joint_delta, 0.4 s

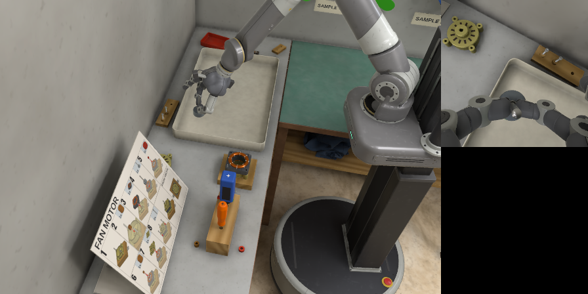R joints 32 37 17 114 30 6 20, 662 -142 154, 49 5 -87, 26 -96 9, 2, tips 0 -15 158, 30 95 176, 0 10 159, -30 100 174. Torso joints 854. Camera 572 1062 1255, 0 -67 -74, -100 -4 3

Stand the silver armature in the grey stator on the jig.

R594453637612465490421498t500507497i500500500m500490494r500498501
